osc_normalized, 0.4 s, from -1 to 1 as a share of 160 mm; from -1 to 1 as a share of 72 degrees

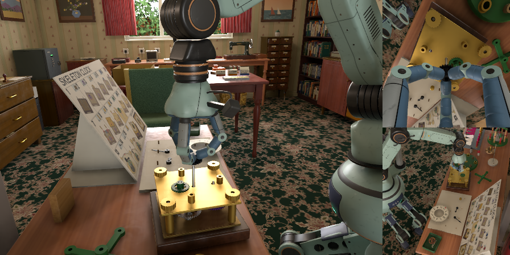R 352 382 135, -1 0 -100, 85 52 0, 8, tips 0 -12 131, 11 6 132, -11 6 132. Base. Camera 200 816 360, 32 -89 -33, -94 -33 -2

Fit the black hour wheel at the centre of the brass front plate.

[-0.002, -0.004, -0.049, 0.000, 0.000, 0.000, 1.00, 0.000, 0.000, 0.000, 0.000, 0.000, 0.000, 0.000, 0.000, 0.000, 0.000, 0.000, 0.000]
